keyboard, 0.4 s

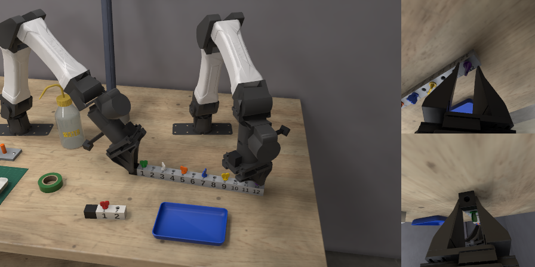R -186 690 833, 59 79 -14, 22 0 97, 25. L 161 665 758, 0 100 -1, 51 -1 -86, 29. Camera 710, 1 57 82, 100 -1 0

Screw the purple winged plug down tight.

R> x10 L> r1 s1 q51 j1 z3
